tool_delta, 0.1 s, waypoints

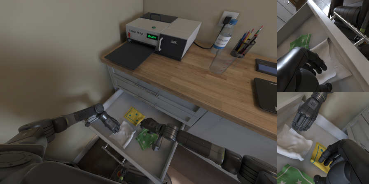R 35 700 239, -14 98 11, -76 -18 63, 29, tips 15 25 124, 21 69 125, 4 69 125, -13 69 122, -28 71 109. L -213 795 271, 0 100 0, -82 0 57, 29, tips 15 -25 124, 21 -69 126, 4 -69 125, -13 -69 121, -27 -71 109. Base. Head 14 46. Camera 1323, -2 78 63, 100 2 0

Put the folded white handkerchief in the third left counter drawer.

R499499501499500499501t500500500i500500500m500501501r500500500l500499500 L504492534500500500499t500501501i500500500m500500500r500500500l500501500 B500500500 E498501
